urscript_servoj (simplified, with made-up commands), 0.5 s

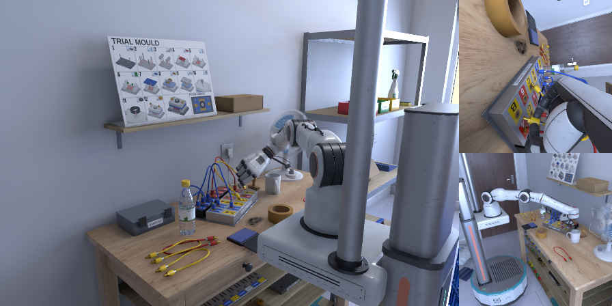R joints 45 81 32 -93 -115 42, 695 -346 72, 62 23 -75, -33 94 2, 2, tips 24 47 155, 26 77 156, 9 64 88, -14 62 78, -32 59 72. Torso joints 554. Base. Camera -325 842 641, 65 -71 -25, -74 -68 0
servoj([0.7774, 1.4110, 0.5541, -1.6286, -2.0100, 0.7300])
rq_move(251)
set_thumb([0.024, 0.047, 0.155])
set_index([0.026, 0.077, 0.156])
set_middle([0.009, 0.064, 0.088])
set_ring([-0.014, 0.062, 0.078])
set_little([-0.032, 0.059, 0.072])
set_torso([0.554])
set_base([0.000, 0.000, 0.0000])

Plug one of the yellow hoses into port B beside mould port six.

servoj([0.7919, 1.4332, 0.5429, -1.5993, -2.0314, 0.7530])
rq_move(255)
set_thumb([0.026, 0.063, 0.148])
set_index([0.029, 0.063, 0.148])
set_little([-0.031, 0.059, 0.072])
